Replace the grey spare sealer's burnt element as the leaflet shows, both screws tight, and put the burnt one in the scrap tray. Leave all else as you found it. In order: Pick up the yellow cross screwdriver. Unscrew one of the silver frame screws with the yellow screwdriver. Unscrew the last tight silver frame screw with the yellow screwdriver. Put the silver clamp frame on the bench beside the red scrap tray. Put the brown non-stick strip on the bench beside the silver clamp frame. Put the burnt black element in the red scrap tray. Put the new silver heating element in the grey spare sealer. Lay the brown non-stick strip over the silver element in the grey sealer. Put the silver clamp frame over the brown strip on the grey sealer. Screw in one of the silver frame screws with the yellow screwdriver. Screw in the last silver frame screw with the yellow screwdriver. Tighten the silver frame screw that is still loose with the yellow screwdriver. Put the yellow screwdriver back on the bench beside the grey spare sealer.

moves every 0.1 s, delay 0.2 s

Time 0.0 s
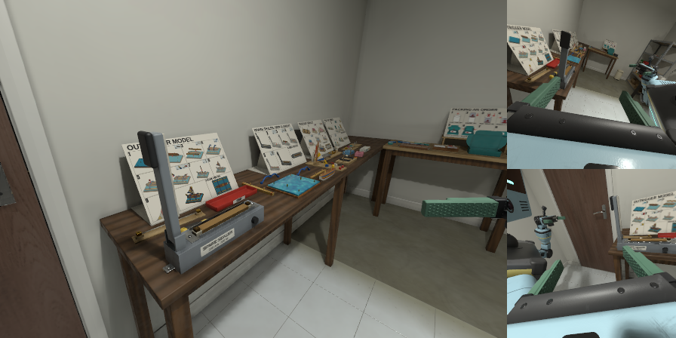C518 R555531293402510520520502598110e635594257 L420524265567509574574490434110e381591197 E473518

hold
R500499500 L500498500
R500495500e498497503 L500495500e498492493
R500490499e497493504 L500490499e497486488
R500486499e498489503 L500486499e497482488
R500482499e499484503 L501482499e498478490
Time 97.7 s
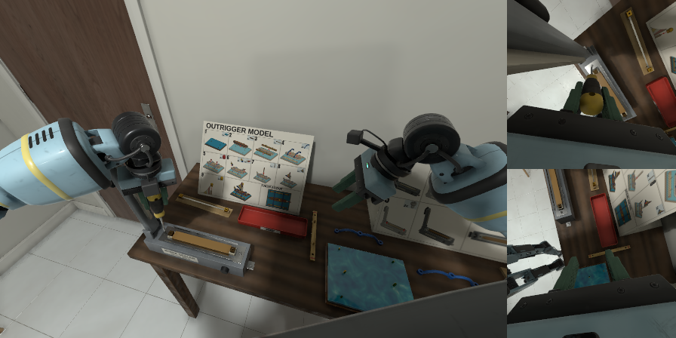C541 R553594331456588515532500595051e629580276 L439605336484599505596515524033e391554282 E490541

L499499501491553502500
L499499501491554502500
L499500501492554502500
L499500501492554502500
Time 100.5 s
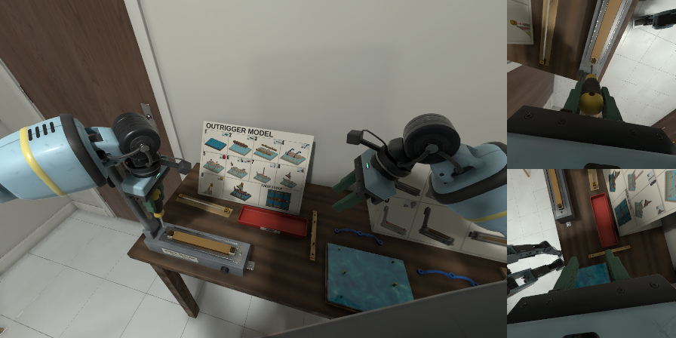C541 R553594331456588515532500595051e629580277 L438605338484599505501505400033e390550282 E490541

L499502498508444498500
L499502499508444498500
L500502499508445498500
L500502499508444499500
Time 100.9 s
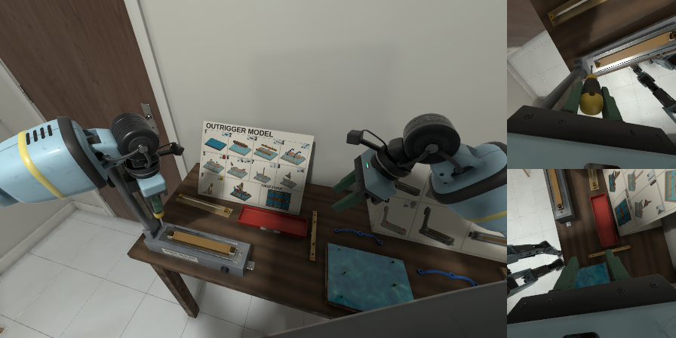C541 R553594331456588515532500595051e629580277 L438605337485599505574515435033e390552281 E490541

L501502499508445498500
L500502499508445498500e501503500
L500502499508444498500
L500502500508445498500
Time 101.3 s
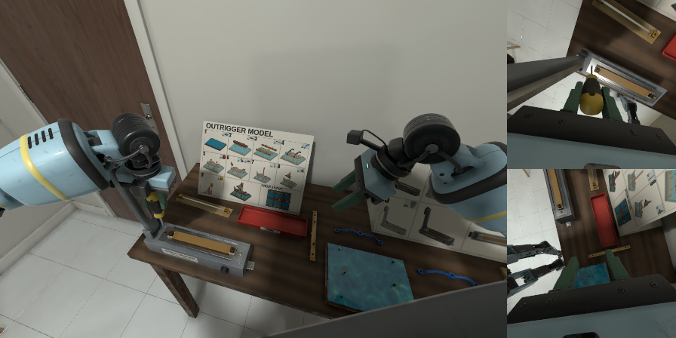C541 R553594331456588515532500595051e629580277 L439605337484599505598515513033e390555282 E490541

L501502500507445498500
L500502501508445498500
L500502501508445498500
L500502501508445498500
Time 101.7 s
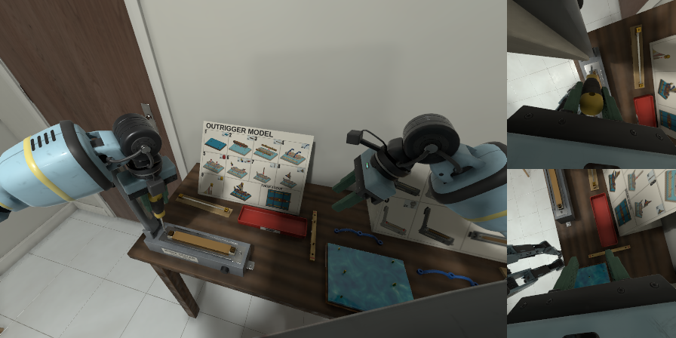C541 R553594331456588515532500595051e629580277 L440605337484599505557505582033e391557282 E490541

L500502501508449498500
L499502500505467499500
L499502500
hold
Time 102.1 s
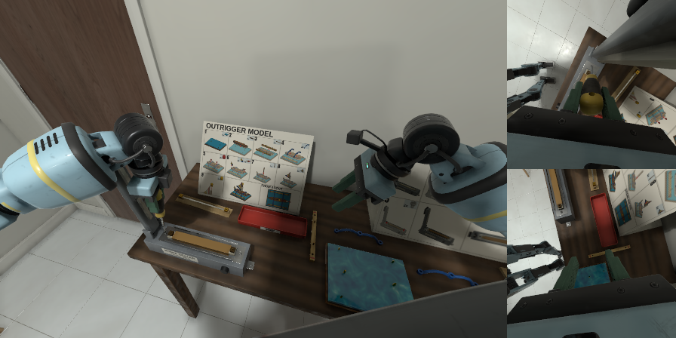C541 R553594331456588515532500595051e629580277 L440605338484599505493494600033e392560282 E490541

hold
L500498500499503500500
L501495499498509501500
L501496499496526501500
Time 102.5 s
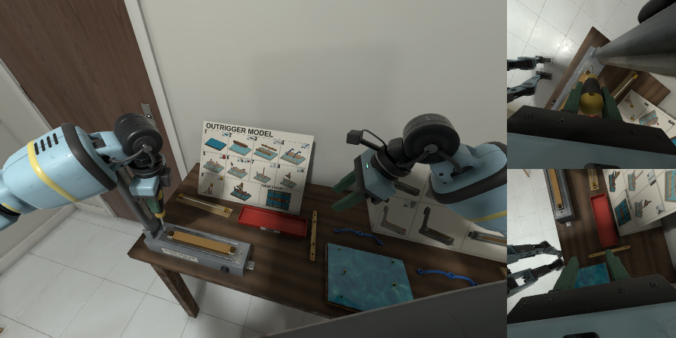C541 R553594331456588515532500595051e629580277 L440605337484599505493494600033e392560282 E490541

L500499499493544502500
L499501498492552502500
L499500499492553502500
L499500499492553502500
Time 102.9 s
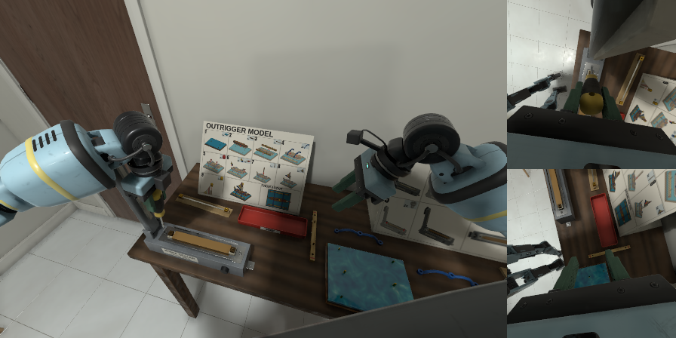C541 R553594331456588515532500595051e629580277 L440604337484599505548504588033e391558282 E490541

L499499499492554502500
L499499500492554502500e498490500
L499500500492554502500
L498500500492553502500
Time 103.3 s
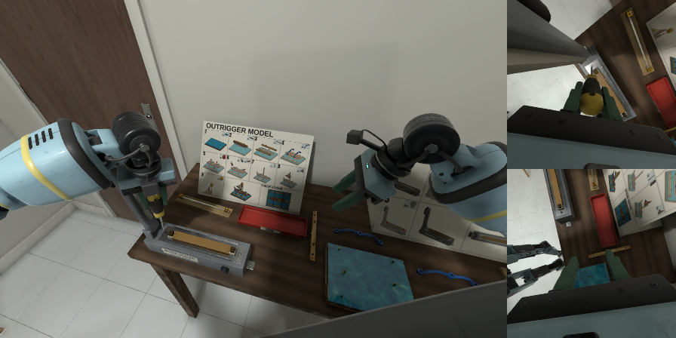C541 R553594331456588515532500595051e629580277 L439604337484599505596514524033e391554282 E490541

L499500500492554503500
L499499501492554503500
L499499501491554502500
L499499501491554502500
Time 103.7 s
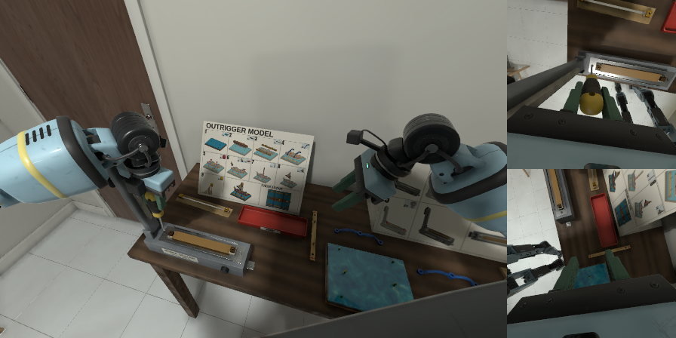C541 R553594331456588515532500595051e629580277 L439604337484599505582516445033e390552282 E490541

L499500501492554502500
L500500501492554502500
L501500502492554502500
L501500502492554502500
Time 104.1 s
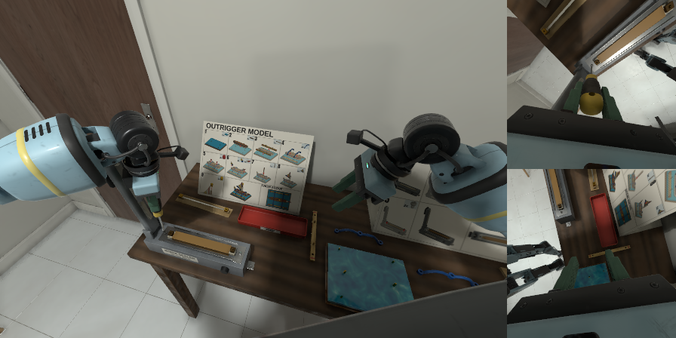C541 R553594331456588515532500595051e629580277 L438604337484599505516507402033e390550282 E490541

L500500501492554503500
L501500501492554503500e502492501
L502500501491553502500
L501499501491553502500
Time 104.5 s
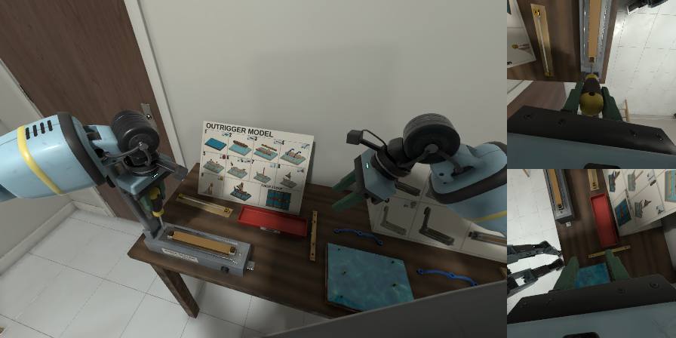C541 R553594331456588515532500595051e629580277 L439604338484599505438494421033e391548282 E490541

L501501500492554502500
L501500500492554502500
L501500500492550503500
L501503500495531502500
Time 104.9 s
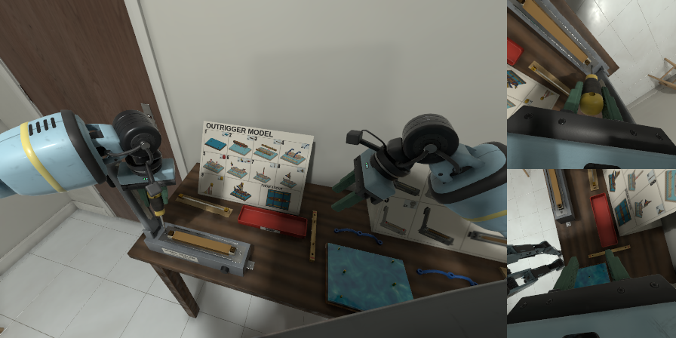C541 R553595331456588515532500595051e629581277 L439605338484599505402485491033e391547283 E490541

L500505500499508500500
L498504500503479499500
L498503500507456498500
L498503500508446498500
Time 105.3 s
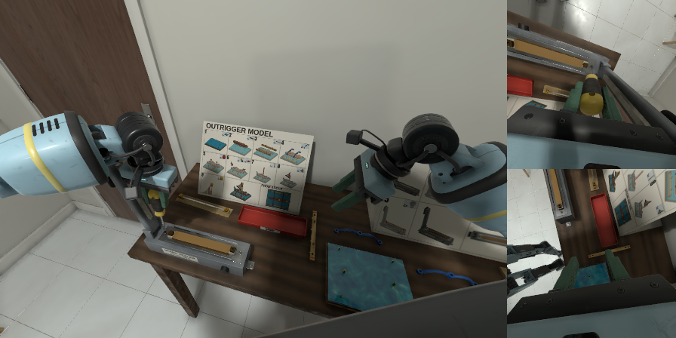C541 R553594331456588515532500595051e628580277 L439605339484599505401484496033e391547283 E490541

L498502500508446498500
L498502500509445498500
L498502499509445498500
L498502499509445498500e497502498
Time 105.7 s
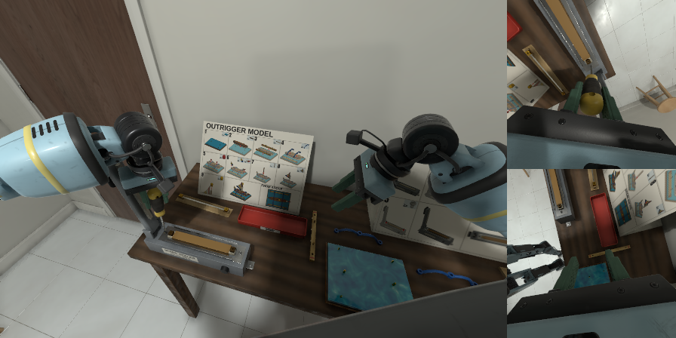C541 R553595331456588515532500595051e628581277 L439605338484599504428491431033e391549283 E490541

L498502499509444498500
L498502499508445498500
L498502498509445498500
L498502498509444498500
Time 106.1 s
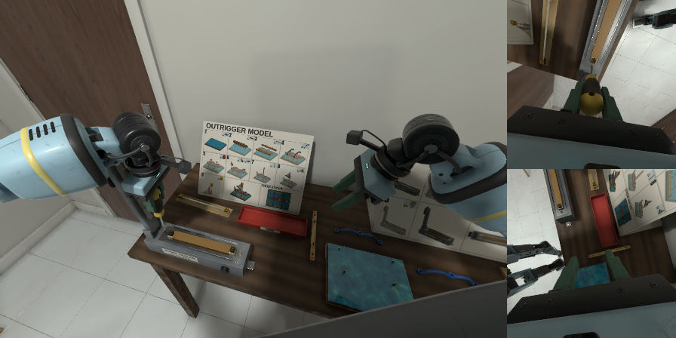C541 R553594331456588515532500595051e629580277 L438605338484599505501505400033e390550282 E490541

L499502498508444498500
L499502499508444498500
L500502499508445498500
L500503499508444498500
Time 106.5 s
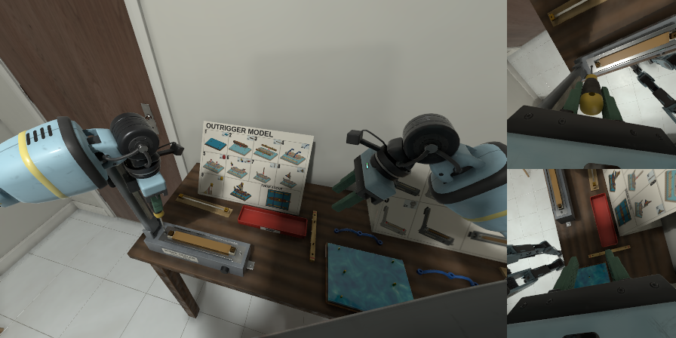C541 R553594331456588515532500595051e629580277 L439605337484599505574515434033e390553282 E490541

L501503499508444499500
L500503499508445498500
L500503500508445498500e501504500
L500503500508444498500
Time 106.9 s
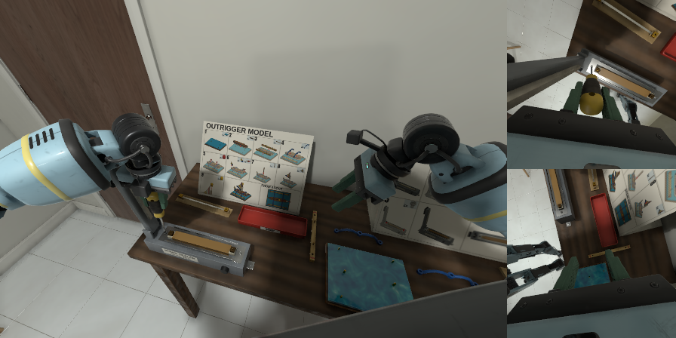C541 R553594331456588515532500595051e629580277 L439605337484599505596514523033e390556282 E490541

L500502500508445498500
L500501500508445498500
L501499501508444497500
L502492501508444498500
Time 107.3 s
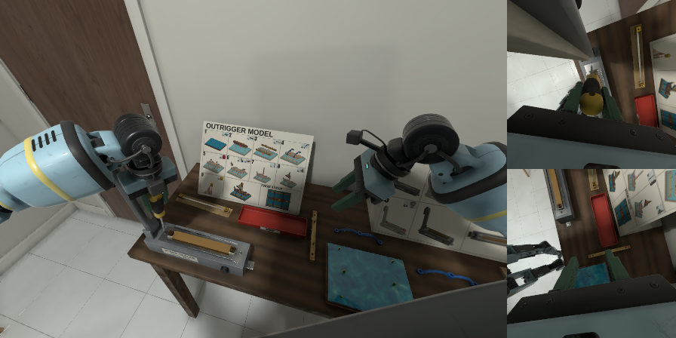C541 R553595331456588515532500595051e629580277 L440605337484599505558505582033e391558282 E490541

L503486500508449498500
L502489500505469499500
L500497500501489500500
L500500500500498500500
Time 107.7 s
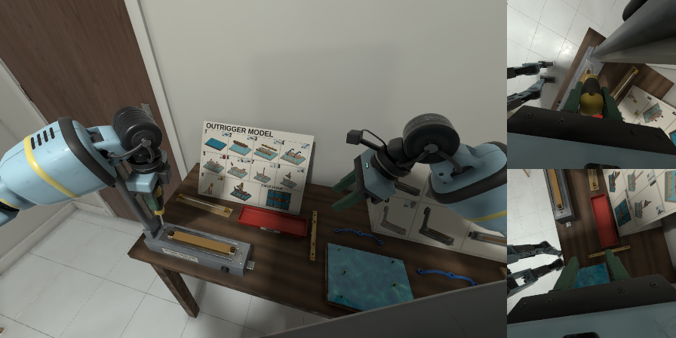C541 R553594331456588515532500595051e629580277 L440601337484599505493494600033e393559283 E490541

L500500500
R497501500500500500505 L500498500
R480508500 L502486499e499483502
R461515500 L504474498500501500500e497468502
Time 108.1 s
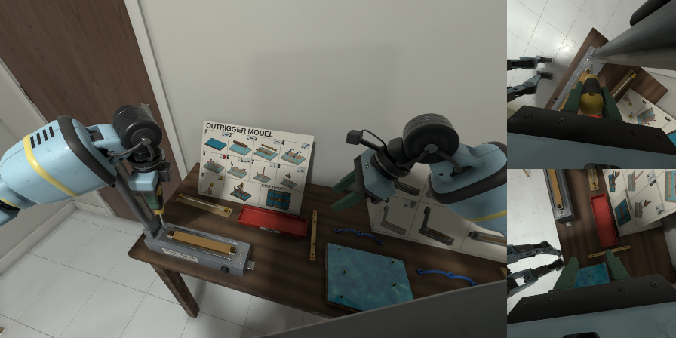C541 R553595331456588515532500595056e628581277 L440601337484599505491494599033e393559283 E490541

R453517500500499500500 L499470494500503500500e493464498
R452517499 L493473489499509500500e488468492
R452517499 L489477486498525501500e484477487
R452517499501500501504 L487481485498540502500e482486483
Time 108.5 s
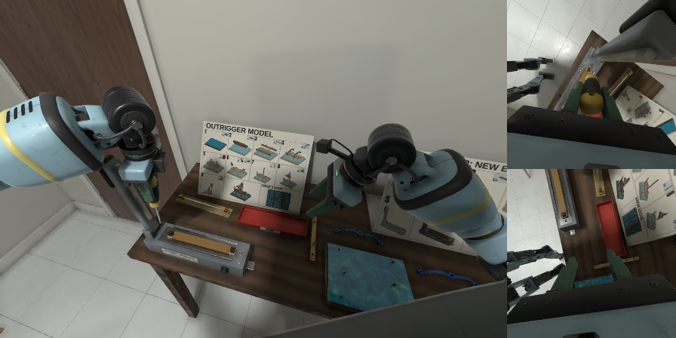C541 R534601331456588514531500595056e615589286 L440590334484598506498494600033e390544281 E490541

R453517500 L484484483498547503500
R453518500500499500505 L481483480498549504500
R452518499 L479484478497549504500
R452517499 L478484477497550503500
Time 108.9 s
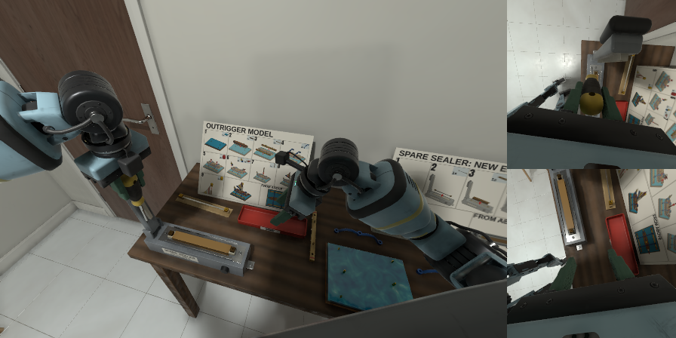C541 R513610332455588514530500595062e599596293 L433582327485598513560499580033e380540273 E490541

R453517499 L478486476497549503500
R453517499501499501504 L477488474497548503500
R453517500e460509503 L475490472497549503500e476499460
R453518500e459508502 L472492469499548503500e476501453
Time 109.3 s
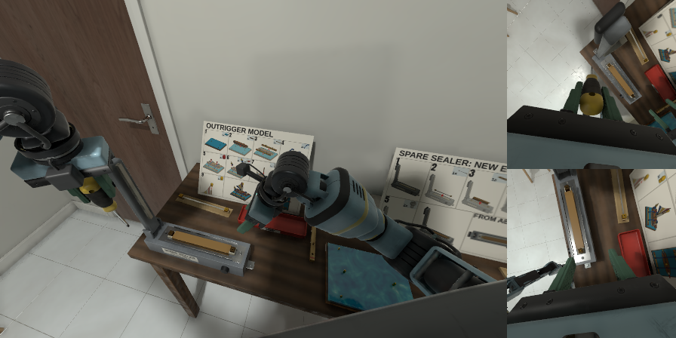C541 R492617331455588514529500596066e582600297 L423576317492598517598505518033e369540259 E490541

R453518499e460505501 L470494467504541499500e475506440
R453518499500499500504e461502500 L469496465508533493500
R458519499 L468498463511527490500
R465521500 L468500463512523489500
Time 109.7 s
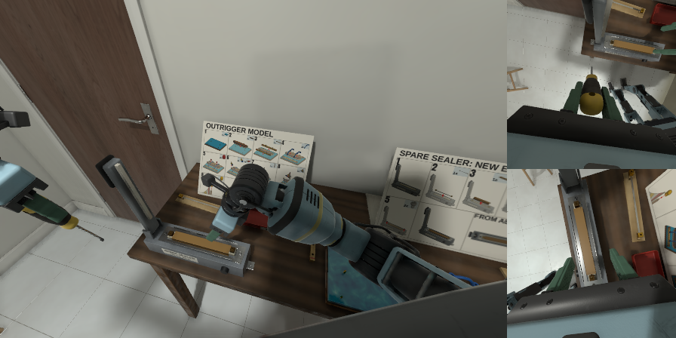C541 R471625331455588513528500596070e564602298 L410573303506597523591504458033e358542233 E490541

R477522500 L469502463511521489500
R487520500 L471503466510520491500
R495513501500500501500 L482502479506512495500
R499505501 L494500493502504498500
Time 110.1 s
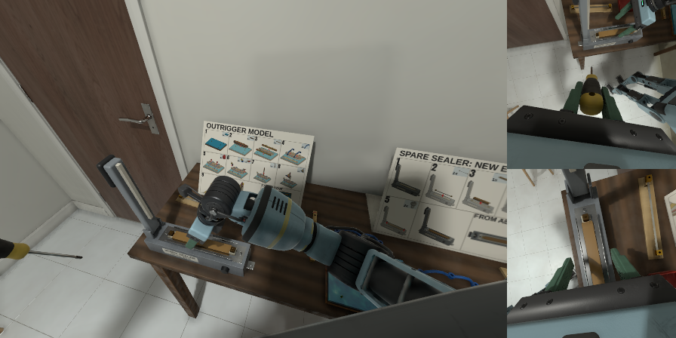C541 R460634331455588513528500596070e554603296 L396574287531589533573500431033e358544197 E490541

L499500501500501500500
L500500501
hold
hold
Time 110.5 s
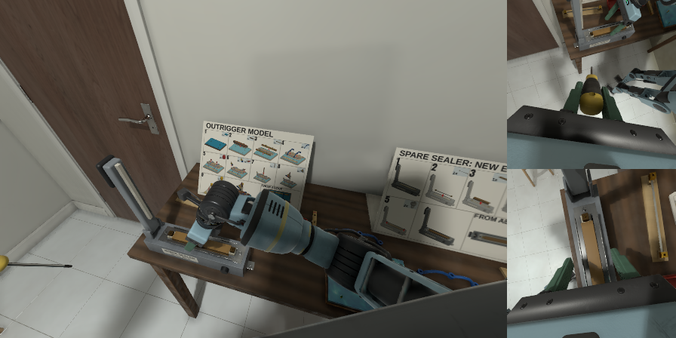C541 R460636331454588513528500596070e554604296 L394574285534588533570500428033e359544193 E490541

hold
hold
hold
R501507500500500500492
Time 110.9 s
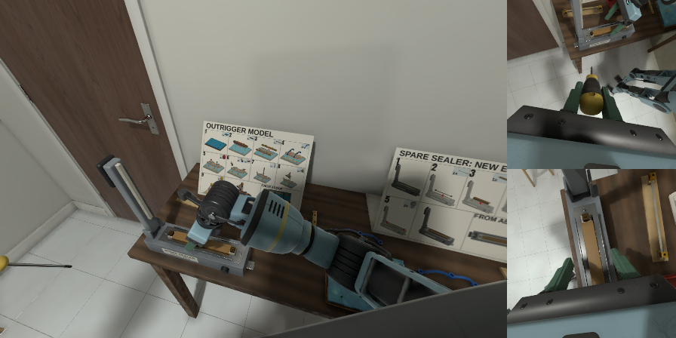C541 R460636331454588513528500596070e554604296 L395574285534588533570500428033e359544194 E490541

R502515501500500500488
R502517501
R501514500
R500509500
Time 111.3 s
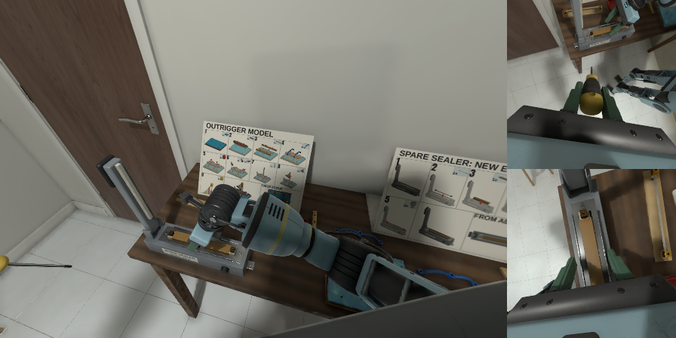C541 R460641332455588513528500596058e555605295 L395574285534588533570500428033e359544194 E490541

hold
hold
R499500499500501500497
hold
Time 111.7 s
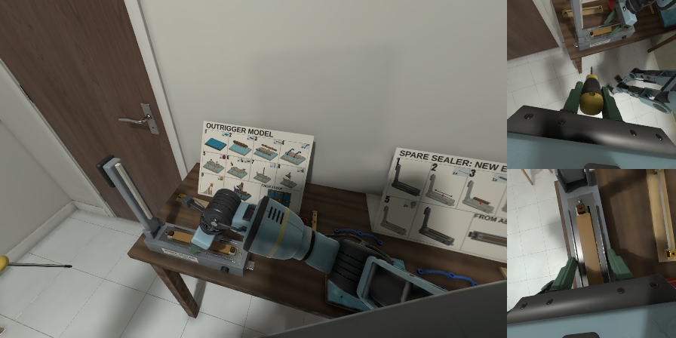C541 R460643332455588513528500596058e555606294 L395574285534588533570500428033e359544194 E490541

R500500500
hold
R500500500500500500496
R500499500
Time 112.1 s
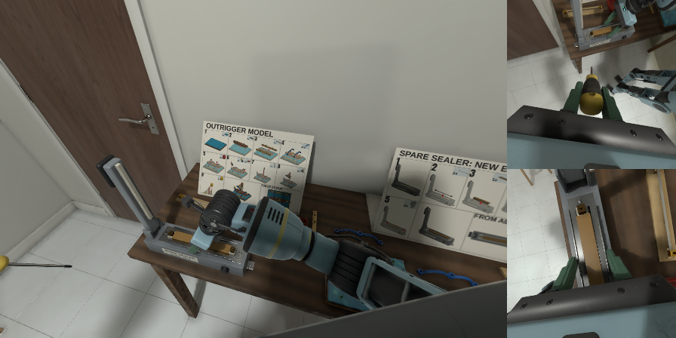C541 R460643332455588513529500596055e555606294 L395574285534588533570500428033e359544194 E490541

R500499500500500500490
hold
hold
hold
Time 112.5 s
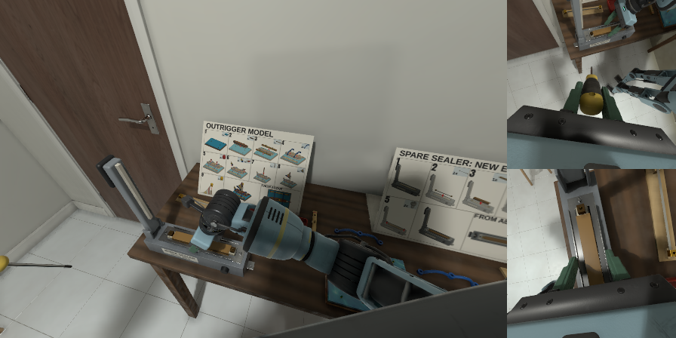C541 R460643331455588513529500596051e555606294 L395574285534588533570500428033e359544194 E490541

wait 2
R500494500
R500489500
R500491500
hold
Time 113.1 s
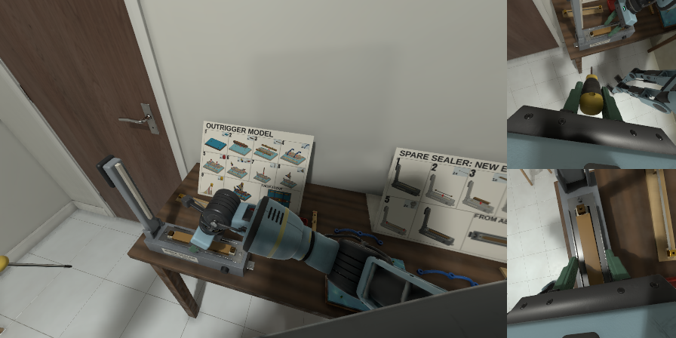C541 R460641332455588514529500596051e555605295 L395574285534588533570500428033e359544194 E490541

hold
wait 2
R502485500
R506472501
R519473503e513496505
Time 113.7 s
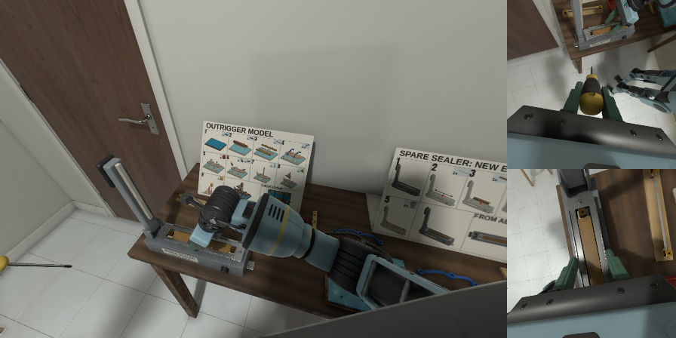C541 R460639331455588513529500596051e555604295 L395574285534588533570500428033e359544194 E490541

R533483505
R544491507500501500500
R550495508500502500500
R552498509500502500500
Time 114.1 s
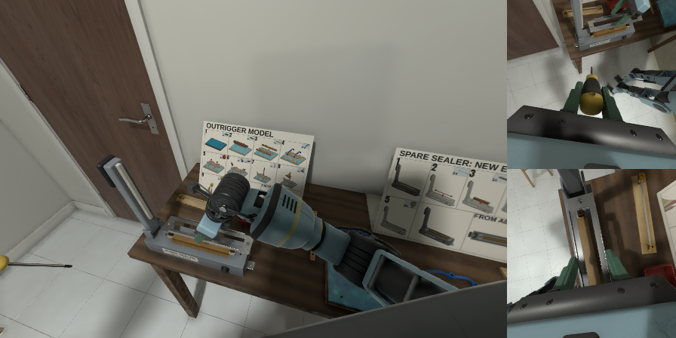C541 R470629333454588514529500596051e566603297 L395574285534588533570500428033e359544194 E490541

R551501509500502500500
R550505508499502500500
R549510508499502500500
R540522507
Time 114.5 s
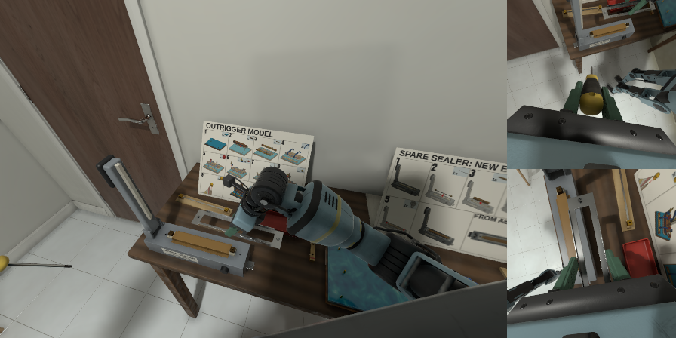C541 R493629337455588516532500595051e586603293 L394574285534588533570500428033e359544194 E490541

R528533505500501499500
R515541503e509512483
R505543501
R500535499
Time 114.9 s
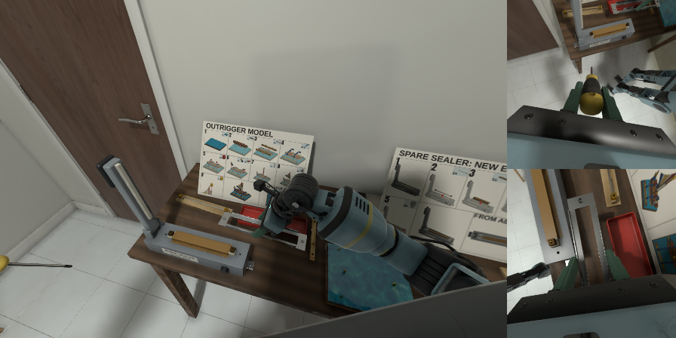C541 R508640339456588516534500594051e595605286 L394574285533588533570500428033e359545194 E490541

R500523500
R500516500
R500511500
R500508500
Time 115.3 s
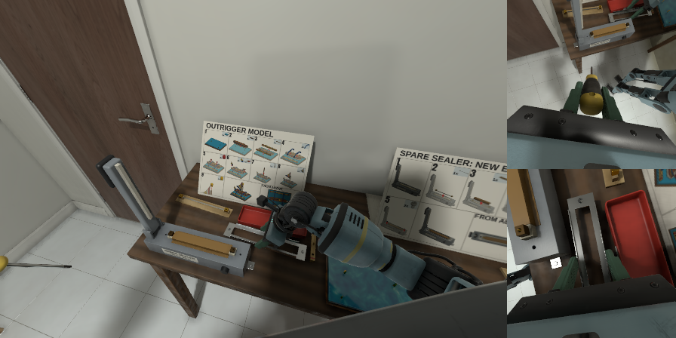C541 R509654339456588516534500594051e594608283 L395574285533588533570500428033e359544193 E490541

R500508499
hold
hold
hold
